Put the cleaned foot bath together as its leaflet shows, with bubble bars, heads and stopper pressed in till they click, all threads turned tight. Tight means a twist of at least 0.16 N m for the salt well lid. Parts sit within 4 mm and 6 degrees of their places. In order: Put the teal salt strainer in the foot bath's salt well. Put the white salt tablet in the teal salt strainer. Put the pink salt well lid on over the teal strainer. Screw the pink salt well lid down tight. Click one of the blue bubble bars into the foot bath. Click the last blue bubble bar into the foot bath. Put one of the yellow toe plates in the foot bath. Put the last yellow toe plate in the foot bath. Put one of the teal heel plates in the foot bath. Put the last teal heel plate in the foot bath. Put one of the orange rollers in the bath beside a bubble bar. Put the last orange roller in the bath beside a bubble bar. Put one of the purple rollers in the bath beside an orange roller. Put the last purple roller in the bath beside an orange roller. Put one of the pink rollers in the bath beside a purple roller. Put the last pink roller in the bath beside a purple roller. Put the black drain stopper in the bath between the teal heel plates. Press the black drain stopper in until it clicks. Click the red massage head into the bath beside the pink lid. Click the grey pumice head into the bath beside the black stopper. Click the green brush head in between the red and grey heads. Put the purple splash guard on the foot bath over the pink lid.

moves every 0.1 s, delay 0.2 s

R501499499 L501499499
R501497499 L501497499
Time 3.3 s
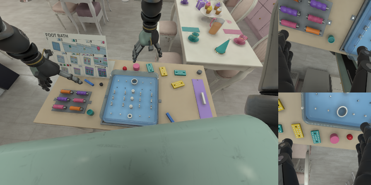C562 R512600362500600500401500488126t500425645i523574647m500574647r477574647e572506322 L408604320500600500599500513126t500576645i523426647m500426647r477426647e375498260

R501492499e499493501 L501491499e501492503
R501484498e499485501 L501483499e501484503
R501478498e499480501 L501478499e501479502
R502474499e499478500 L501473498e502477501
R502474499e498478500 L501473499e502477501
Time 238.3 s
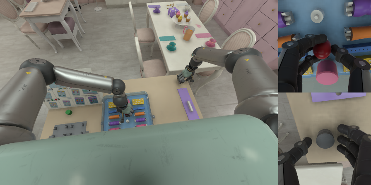C562 R601689382500600500401500488048t500466645i523532646m500532646r477532646e597571321 L477677305502600501400501509032t500520644i523495640m500471648r477489643e410573310

R499499499t500501500i500499500r500499500 Lt500505501i500481506m500500499r500487503
Rt500504500i500496500m500495500r500496500 L500501500t500506501i500476506m500499499r500483503
Rt500507500i500493500m500493500r500493500 Lt500507500i500481502m500497499r500488501
Rt500510500i500490500m500490500r500490500 Lt500507501i500491501r500493501
Rt500502500i500499500m500499500r500499500 Li500498500m500498500
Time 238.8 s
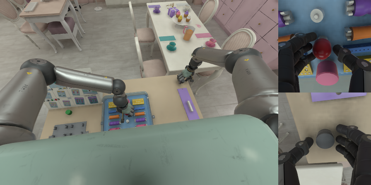C562 R601689382500600500401500488042t500469645i523529647m500529647r477529647e597571321 L477677305501600501400501509041t500526644i523473646m500468647r477474646e410573310

Rt500504499i500498499m500498499r500498499 Li500502500m500501500
Rt500507498i500498499m500496499r500498499 Lm500502500
Rt500508498i500496499m500494499r500496499 Li500501500m500503500
R499497498t500508498i500496500m500493499r500496500 L500499499m500503500
R498489497m500491498 L502495499m500503500
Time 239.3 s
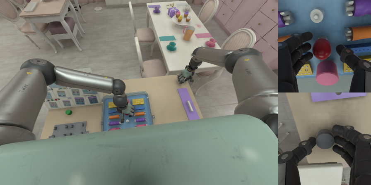C562 R600689382500600500401500488032t500476644i523522646m500526647r477522646e597571321 L477677305501600501400501509048t500532645i523469647m500466647r477469647e410573310

R497479496i500497500m500490498r500497500 L503490499
R490471490t500507499 L502484499
R481466482m500489498 L499477499t500502500i500499500m500499500r500499500
R473468474t500507498r500498499 L489470499t500504500i500497500m500497500r500497500
R466473468t500508498i500498500m500488497e518481490 L476467500e477474496
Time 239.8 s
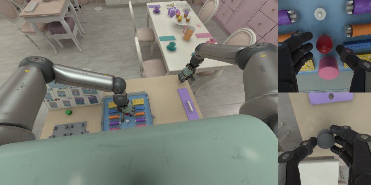C562 R597679379500600500401500488031t500477644i523518646m500526647r477518646e603564319 L478672305501600501400501509046t500532645i523469647m500469647r477469647e411571310

R462479465e512485492 L462475501e464475488
R460482465 L451485501t500501500
R460486464 L446493501499501500500
R461488464 L446499501
R460490463 L445502502
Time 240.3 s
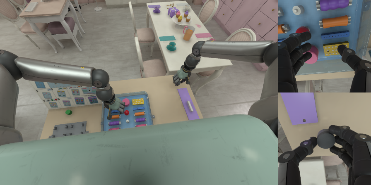C562 R578667362500600501401500488030t500478645i523517646m500526647r477517645e614554313 L460659306501600501400501509051t500535645i523466647m500466647r477466647e394559305

R460490464 L445505501500501501500e461494461
R460492463 L446507501e465493461
R460493463 L446508502e471495461
R460493463 L447510502500501500500e475497462
R461494464 L447510502e480499464
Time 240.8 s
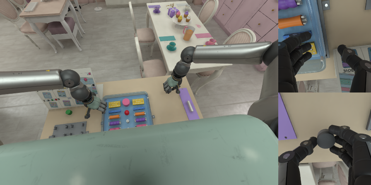C562 R554662341500600501401500488030t500478645i523516646m500526647r477517645e612554315 L427662308501600500401501511051t500535645i523466647m500466647r477466647e368555279

R462495464 L447510501e484497468
R461495464 L447510501e487499470
R460495463499500500500 L447511502500501501500e490501475
R461495464e458504520 L448511501e494501481
R461496463e451498521 L448512502e496500484
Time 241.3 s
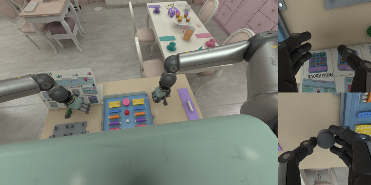C562 R534659323500600501401500488030t500478645i523516646m500526647r477517645e602556322 L400668309501600500401501512051t500535645i523466647m500466647r477466647e360554264

R461496463e444495519 L448512502501501501500e497501488
R461497464e442498515 L451512501e499502493
R462498463e437495511 L456513501e501503499
R462499463e436497505 L470514500
R462501464e438503499 L484513500
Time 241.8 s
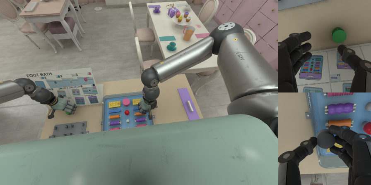C562 R512658303500600500401500488030t500478645i523516646m500526647r477517645e574556332 L372675311500600500401500513051t500535645i523466647m500466647r477466647e358555255

R462503464e436500494 L494507500
R463505464e438502489
R466510466
R470515471 L501498499500500500500
R481519482500500500500
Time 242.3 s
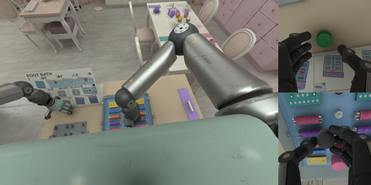C562 R489661282500600500401500488030t500478645i523516646m500526647r477517645e534557330 L366680311500600500401500513051t500535645i523466647m500466647r477466647e359556256

R492518492
R499511497
R501503499
hold
hold
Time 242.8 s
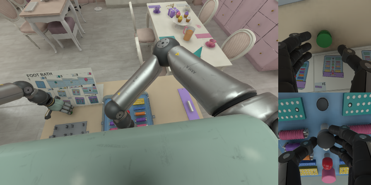C562 R483668277500600500401500488030t500478645i523516646m500526647r477517645e526564326 L366680311500600500401500514051t500535645i523466647m500466647r477466647e359556257

hold
hold
R502500500 L502499499
R503500500 L503498499
hold
Rt500507498m500487496
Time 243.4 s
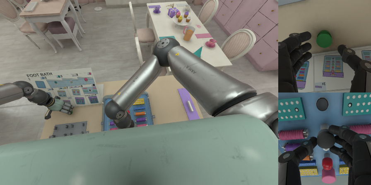C562 R483668278500600500401500488030t500478645i523516646m500526647r477517645e527564326 L366680311500600500401500513051t500535645i523466647m500466647r477466647e359556257

hold
hold
R502505499500500502500t500512496i500497499m500485496r500497500
R503511499499500503500t500516495i500495498m500483495r500495499
R503511499499500503500m500482495r500495499
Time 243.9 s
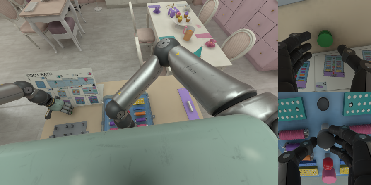C562 R483668278500600500401500488030t500478645i523516646m500525647r477517645e527564326 L366680311500600500401500514051t500535645i523466647m500466647r477466647e359556257

R502507500
R502505499t500513496i500498500m500484496r500499500
R501504499t500514495m500479494r500498500
R502503499t500523490i500493498m500474491r500494498
R503504499t500524489i500492497m500473490r500493497
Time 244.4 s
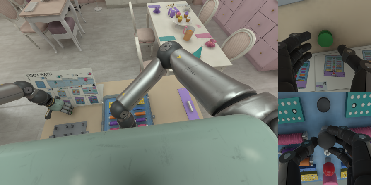C562 R484673278497600499401497488029t500480644i523514645m500527648r477512644e530568327 L366680311500600500401500514051t500535645i523466647m500466647r477466647e359556256

R503505499t500525489i500491497m500471490
R502506499i500494498m500470489r500494498
R502508499i500496498
R502509499e497503498
R502508499
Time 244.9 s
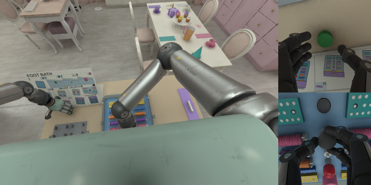C562 R484675278496600499401496488028t500481644i523509644m500527648r477511644e531569327 L366680311500600500401500513051t500535645i523466647m500466647r477466647e359556257

R502506499t500526488i500496499m500476494r500494498
R502507499
hold
R501504499
R501501499
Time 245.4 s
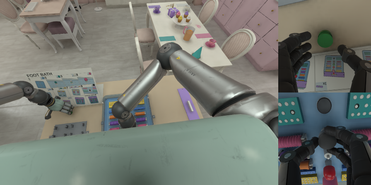C562 R484676278496600499401496488028t500482644i523509643m500528648r477510644e530569327 L366680311500600500401500514051t500535645i523466647m500466647r477466647e359556257

R501499499
R501497499
hold
Rt500523488i500495497m500473491r500492496
L501499499
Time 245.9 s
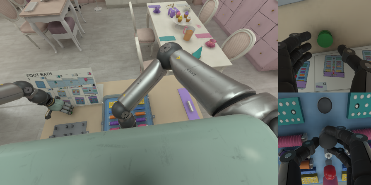C562 R484675278496600499401496488028t500483643i523509644m500529649r477511645e530569327 L366680311500600500401500514051t500535645i523466647m500466647r477466647e359556256

hold
Rt500521490i500496498m500475493r500493497 L501500499
R500501499t500517493i500499499m500478494r500495498 L500505498
R500504499t500511496i500499500m500484496r500497499 L500510497
R501505499t500504499i500499500m500494499r500499500 L500514497
R501504499t500501500i500500501m500501500r500501500 L500515499t500498500i500502500m500502500r500502500
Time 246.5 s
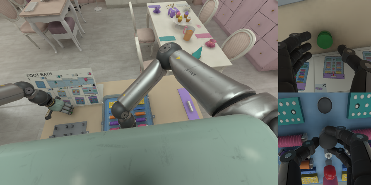C562 R484675278497600499401497488029t500483643i523509643m500529648r477512644e530569327 L366682311500600500401500513051t500535645i523466647m500466647r477466647e359557257

Rt500500499i500501500 L500513499t500499500i500501500m500501500r500501500
Rt500500499i500502500m500501500 L501509499t500495499i500502499m500503499r500503499
Ri500503500m500501500r500502500 Lt500498500i500501500m500502500r500502500
Rt500498500i500505501m500503500r500504501 Lt500498500m500501500r500501500
Ri500506501m500502500r500504501 Lt500495499i500503500m500503500r500503500
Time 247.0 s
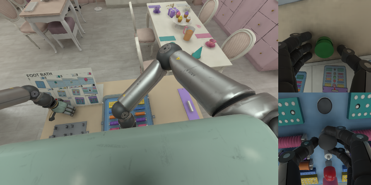C562 R484676278497600499401497488033t500480644i523509643m500531648r477512644e530570326 L366689311500600500401500514047t500533645i523468646m500468646r477468646e360560260

Rt500494500i500512502m500503499r500510501 Lt500497500
Rt500490501i500521503m500504499r500517501 Lt500495500i500506500m500506500r500506500
Rt500490501i500523502r500517501 Lt500493500i500508500m500508500r500508500
Ri500512501m500501499r500509501 Lt500496500i500510500m500505500r500506500
Ri500502501m500498499r500502501 L501499499t500496500i500504500m500505500r500505500
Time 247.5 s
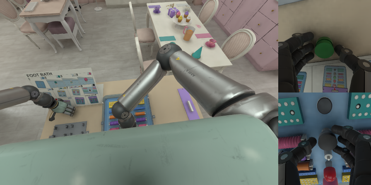C562 R484677278497600499401497488044t500473644i523525646m500535648r477526646e530570326 L366688311500600500401500513038t500528645i523472646m500473647r477473646e360560260

Lt500501500i500504500m500501500r500505500
Rm500497499 Lt500497500i500499500m500502500r500501500
Rm500497500 Lt500493498i500501499m500504499r500501499
Lt500490497i500502499m500505498r500502499
R500499499 L501498499
